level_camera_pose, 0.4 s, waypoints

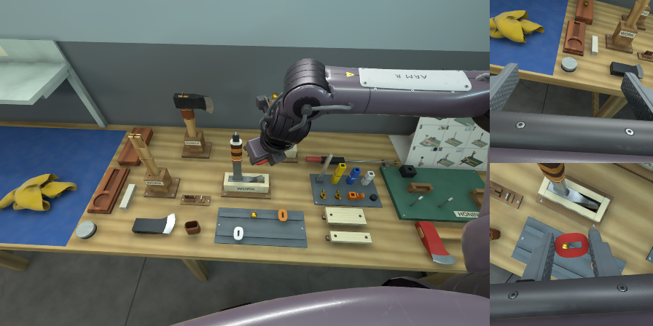R 43 472 386, -18 92 35, 89 0 45, 35. L -574 454 10, 4 42 91, 99 -10 1, 110. Base. Head -13 52. Camera 758, 0 79 61, 100 0 0
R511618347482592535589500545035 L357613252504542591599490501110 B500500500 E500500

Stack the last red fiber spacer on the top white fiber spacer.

R500607358494592539599500516030 E503500
